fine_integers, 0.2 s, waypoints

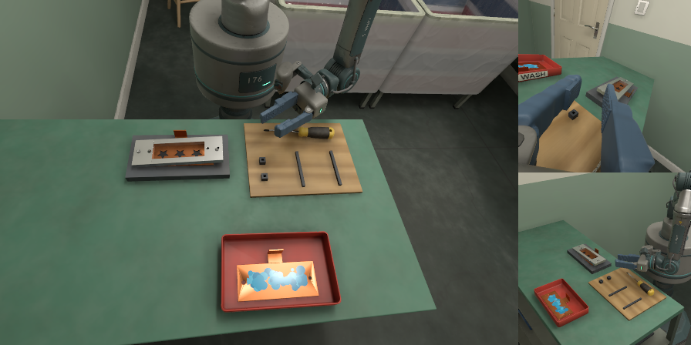R 451 -149 117, 13 -98 -14, -99 -13 0, 38. Base. Camera 818 -426 604, -41 33 -85, 47 88 11
45134,-14908,11744,14209,-12415,12269,3810,0,0,0

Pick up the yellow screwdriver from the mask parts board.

45628,-9697,11366,13179,-13571,10908,4060,3,13,3
